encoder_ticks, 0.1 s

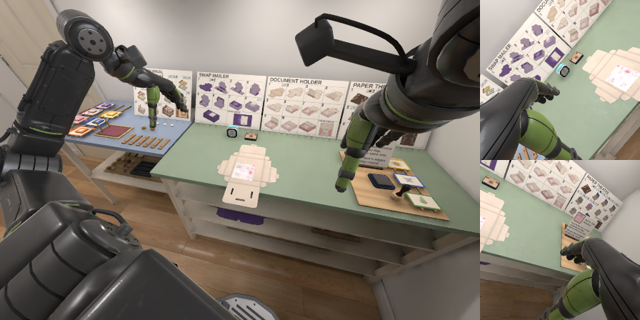R joints 128 21 -81 113 95 -98 93, 361 -5 1133, 0 0 -100, 100 0 0, 96, tips 15 -12 123, 21 106 124, 4 106 125, -13 107 122, -28 104 102. L joints 14 85 31 110 88 -99 17, 365 458 1095, 0 0 -100, -100 0 0, 96, tips 15 12 123, 21 -106 124, 4 -106 125, -13 -107 122, -28 -104 102. Torso joints 343. Base. Head 31 42. Camera 92 46 1319, 64 38 -67, 52 -86 0
3506,2284,1124,3336,3125,933,3104,96,15,-12,123,21,106,124,4,106,125,-13,107,122,-28,104,102,2203,3010,2403,3294,3048,922,2240,96,15,12,123,21,-106,124,4,-106,125,-13,-107,122,-28,-104,102,343,0,0,2048,2403,2526

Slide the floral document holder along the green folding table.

3506,2284,1124,3335,3125,933,3104,96,15,-12,123,21,106,124,4,106,125,-13,107,122,-28,104,102,2203,3011,2402,3294,3048,923,2240,96,24,7,125,21,-110,122,4,-107,125,-13,-107,122,-28,-104,102,343,0,0,2048,2403,2526
